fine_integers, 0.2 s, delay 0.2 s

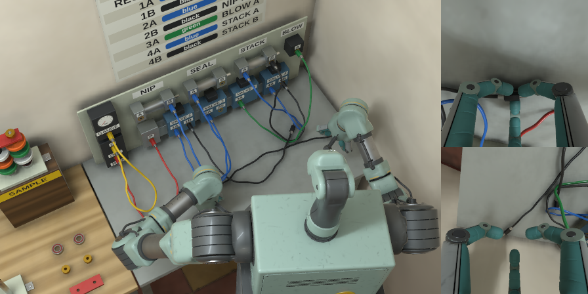R 547 -189 110, 31 0 -95, 89 34 29, 41, tips 0 -29 132, 24 14 133, -25 14 132. L 374 247 3, 16 7 -98, -96 25 -14, 14, tips 0 15 129, 13 -3 130, -14 -7 131. Base. Camera -454 222 1761, 51 -2 -86, -5 -100 -1
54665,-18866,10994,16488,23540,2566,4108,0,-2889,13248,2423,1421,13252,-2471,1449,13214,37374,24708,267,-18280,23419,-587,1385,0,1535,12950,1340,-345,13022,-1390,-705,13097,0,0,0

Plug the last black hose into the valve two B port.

54621,-18881,11014,16486,23536,2570,4169,0,-2884,13248,2441,1440,13264,-2513,1450,13197,31744,24036,2451,-18203,23943,-465,13,0,1161,12733,241,-444,12420,-290,-6,12297,0,-1,-1
